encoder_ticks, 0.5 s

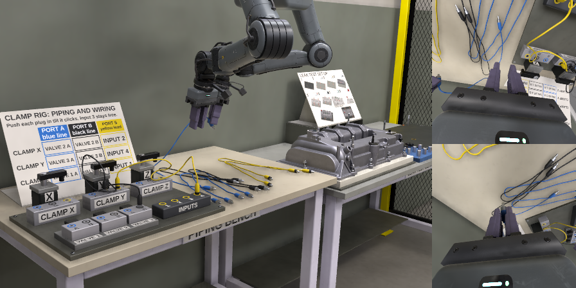R joints -24 17 -31 117 -17 -73 1, 242 -70 193, 15 19 -97, -77 64 0, 12. L joints -41 30 -30 131 15 -69 9, 183 172 225, 21 -7 -97, 31 95 0, 20. Torso joints 772. Base. Camera -572 1623 537, 42 -88 -22, -90 -43 2
1774,2238,1697,3374,1858,1212,2063,12,1578,2392,1711,3543,2214,1258,2150,20,772,0,0,2048

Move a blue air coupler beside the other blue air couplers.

1775,2238,1695,3373,1859,1213,2064,0,1577,2393,1713,3543,2214,1258,2150,20,772,-4,-37,2072
